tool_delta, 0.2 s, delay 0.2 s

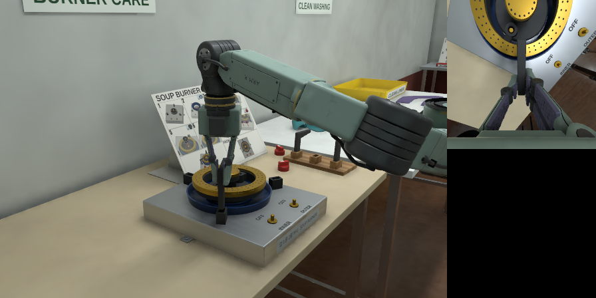R -8 318 806, 1 100 0, 99 -1 -14, 12. Base. Camera 479, 0 31 95, 100 1 0

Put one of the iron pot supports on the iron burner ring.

R501500510500500499489
